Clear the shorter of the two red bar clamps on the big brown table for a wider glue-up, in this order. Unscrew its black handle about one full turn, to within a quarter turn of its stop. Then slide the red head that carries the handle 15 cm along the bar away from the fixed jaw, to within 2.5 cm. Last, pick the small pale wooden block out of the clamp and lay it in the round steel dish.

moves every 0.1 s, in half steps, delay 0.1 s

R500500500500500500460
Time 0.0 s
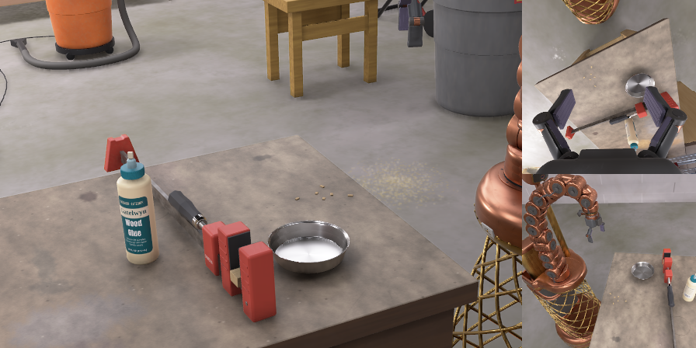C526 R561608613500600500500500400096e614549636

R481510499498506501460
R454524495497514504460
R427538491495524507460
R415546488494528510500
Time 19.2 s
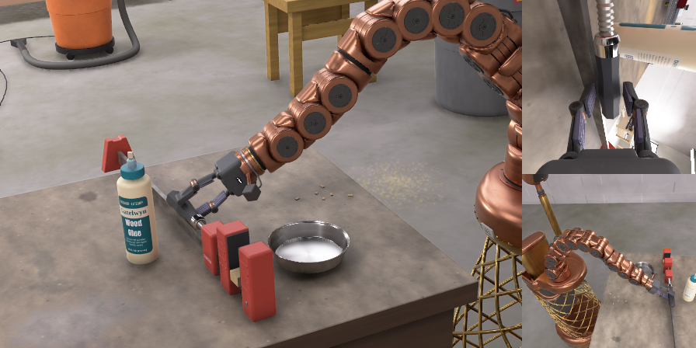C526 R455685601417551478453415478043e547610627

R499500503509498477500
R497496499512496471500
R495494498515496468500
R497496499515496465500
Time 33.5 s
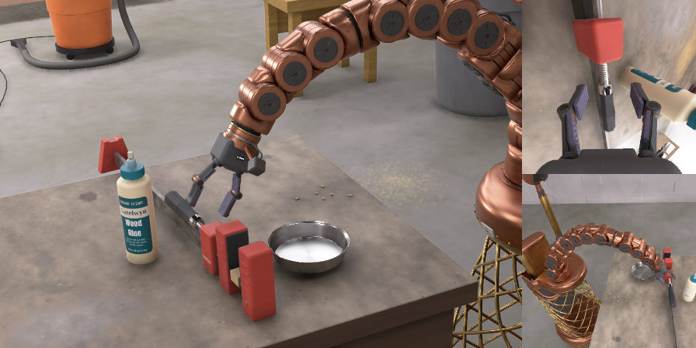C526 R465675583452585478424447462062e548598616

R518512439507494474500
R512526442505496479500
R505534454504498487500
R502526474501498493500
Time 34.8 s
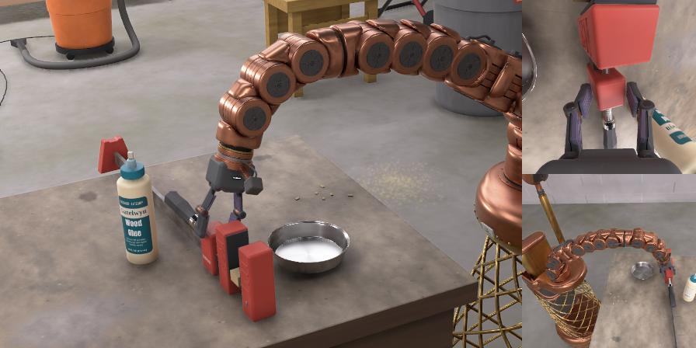C526 R470680568473594482417467456048e540609605

hold
hold
hold
R497502508
R487502523
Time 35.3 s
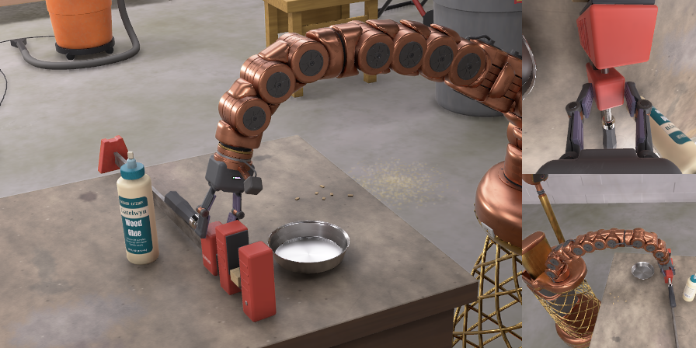C526 R469680568473594482417467456047e540609605

R477504542
R469504557
R467504562
R465506563
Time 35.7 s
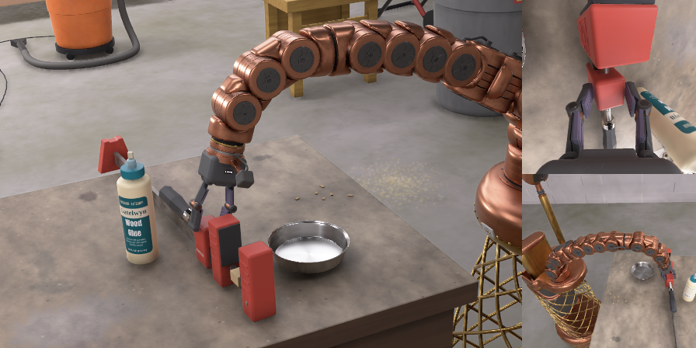C526 R465680576473595482417468455046e537610609

R465506563
R464506566
R464506566
R465506563
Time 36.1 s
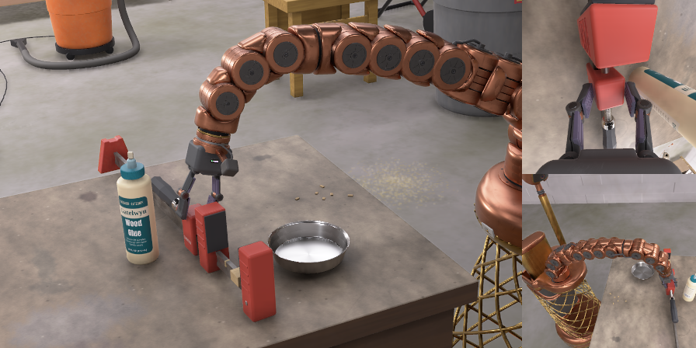C526 R458681589473595482417468455046e532613617

R468506560
R471506552
R478506541
R486506525
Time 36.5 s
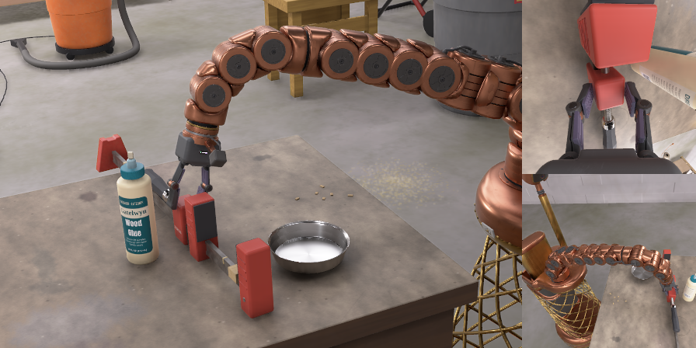C526 R453681599474595481417468455046e527618624

hold
hold
R498500501500500500500
hold
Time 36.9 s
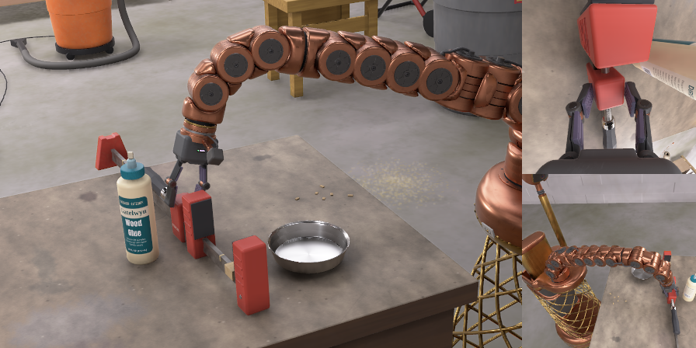C526 R452681600474595482416468455046e526619625

hold
R499500503
R500500500
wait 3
R498500501500500500511
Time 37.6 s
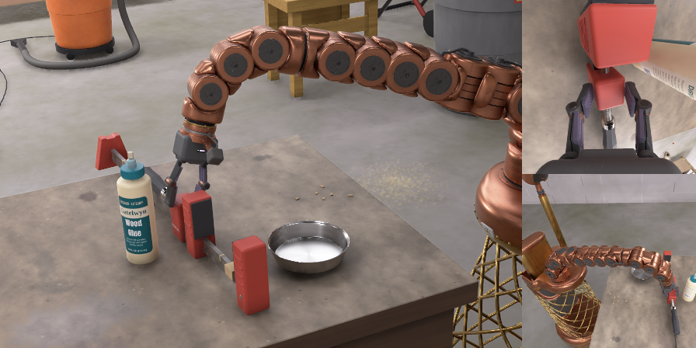C526 R452681600474595482416468455046e526619625

R497502504
R497504508501500502500
hold
R501496502
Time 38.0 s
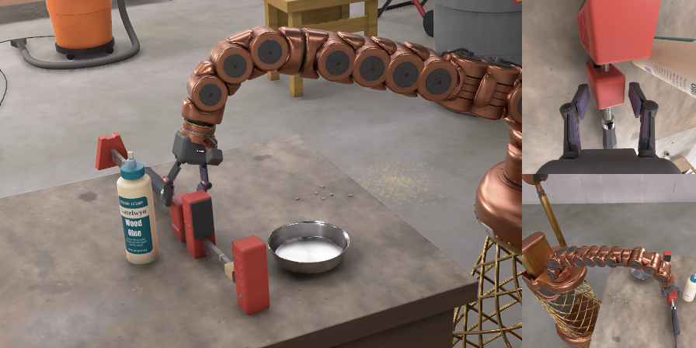C526 R452681601473595482417468455057e526619625

R507478501
R517456502
R530430498498498501500
R540422486
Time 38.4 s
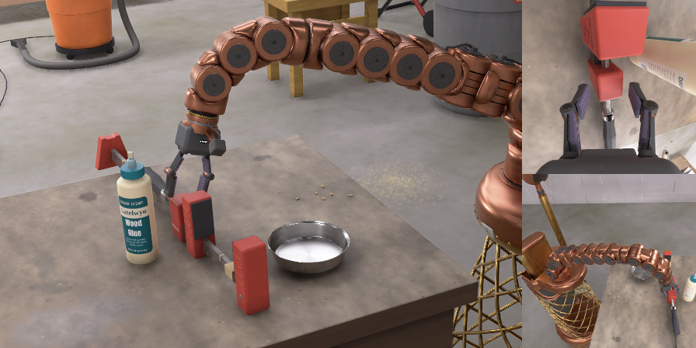C526 R454675601473594482417467455058e528615626

R549436456498498496500
R553462425496498493500
R553486407494496492500
R552494405495496494500
